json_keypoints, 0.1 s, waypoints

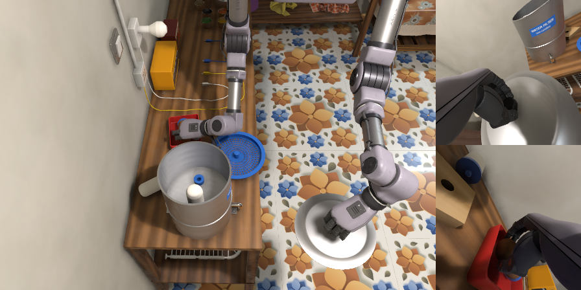R 192 -424 794, -43 -32 -85, 22 -95 24, 44, tips 15 17 124, 23 75 125, 5 77 125, -12 43 56, -28 40 51. L 600 98 976, 0 0 -100, -46 89 0, 25, tips 15 -26 124, 22 -65 125, 5 -67 125, -12 -59 122, -31 -60 109. Base. Camera 1018 -167 1923, -57 -9 -81, -10 99 -4
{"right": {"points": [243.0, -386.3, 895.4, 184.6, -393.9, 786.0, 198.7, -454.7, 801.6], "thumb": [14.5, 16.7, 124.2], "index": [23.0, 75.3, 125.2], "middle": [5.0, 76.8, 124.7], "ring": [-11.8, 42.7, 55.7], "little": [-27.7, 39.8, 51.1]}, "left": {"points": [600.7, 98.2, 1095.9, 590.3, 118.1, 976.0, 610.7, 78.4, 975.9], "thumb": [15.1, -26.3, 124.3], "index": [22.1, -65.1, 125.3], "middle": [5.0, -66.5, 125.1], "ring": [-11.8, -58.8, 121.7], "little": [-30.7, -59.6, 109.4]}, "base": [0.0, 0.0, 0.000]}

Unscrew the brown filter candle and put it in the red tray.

{"right": {"points": [231.7, -389.3, 891.4, 190.7, -402.3, 776.7, 201.6, -449.3, 788.9], "thumb": [17.7, 40.4, 119.2], "index": [22.1, 64.7, 123.3], "middle": [5.0, 65.3, 122.6], "ring": [-11.6, 42.1, 56.3], "little": [-27.5, 39.9, 51.1]}, "left": {"points": [600.8, 98.4, 1096.5, 593.6, 111.7, 976.6, 607.3, 85.3, 976.5], "thumb": [18.0, -54.0, 114.3], "index": [21.6, -52.7, 121.6], "middle": [5.0, -52.4, 119.3], "ring": [-12.1, -58.7, 121.7], "little": [-30.5, -59.6, 109.4]}, "base": [-0.1, 0.5, 0.000]}
